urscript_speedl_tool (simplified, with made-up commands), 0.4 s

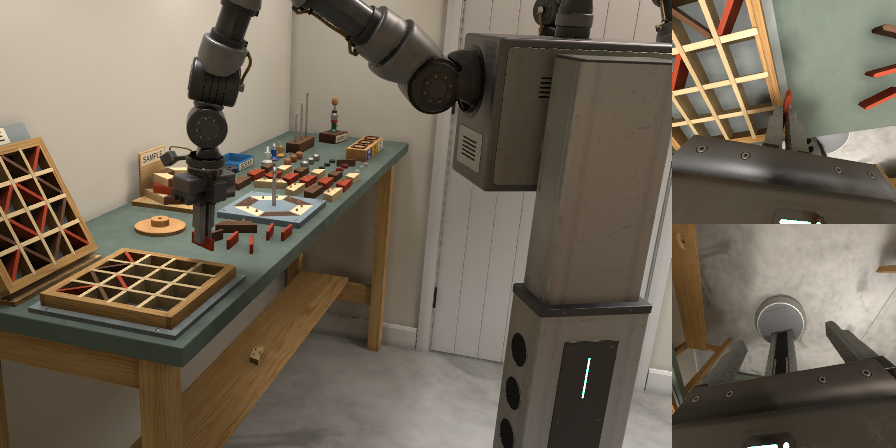R 499 202 1654, 0 100 0, 98 0 18, 110. L -229 427 1229, -4 100 0, 65 3 76, 6. Base. Camera 505, 1 30 95, 100 -5 0

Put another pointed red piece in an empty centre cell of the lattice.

right: speedl(in_tool([0.000, 0.000, 0.000, 0.00, 0.00, 0.00]), a=5)
right: rq_move(0)
left: speedl(in_tool([0.048, -0.144, 0.005, 0.05, 0.04, -1.46]), a=5)
left: rq_move(255)
set_base([0.000, 0.000, 0.000])
